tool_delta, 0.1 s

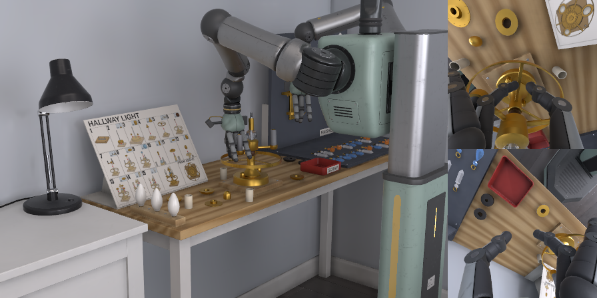R 277 416 2322, 0 100 0, 2 0 -100, 37, tips 0 -28 145, 23 103 129, 0 27 146, -23 102 129. L 27 512 2136, 0 100 2, -32 -2 95, 11, tips 0 15 145, 23 -102 130, 0 -14 147, -23 -109 122. Base. Camera 630, 0 23 97, 100 0 0

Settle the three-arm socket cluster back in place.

R500500500500500500499t500500500i500500500m500499500r500500500 L499501498500499500501t500500500i500499499m500499500r500497495 B500500500
